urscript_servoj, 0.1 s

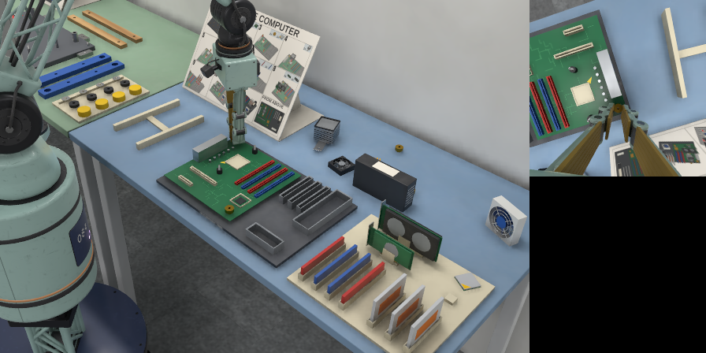R joints -28 28 133 0 19 8, 510 255 832, 1 0 -100, -34 94 0, 20. Torso joints 20. Base. Camera 595 -1118 1744, -1 79 -61, 100 1 1
servoj([-0.4903, 0.4914, 2.3180, -0.0070, 0.3274, 0.1466])
rq_move(227)
set_torso([0.020])
set_base([0.000, 0.000, 0.0000])

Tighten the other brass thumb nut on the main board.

servoj([-0.4854, 0.4919, 2.3151, 0.0034, 0.3374, 0.5159])
rq_move(255)
set_base([0.000, 0.000, -0.0005])
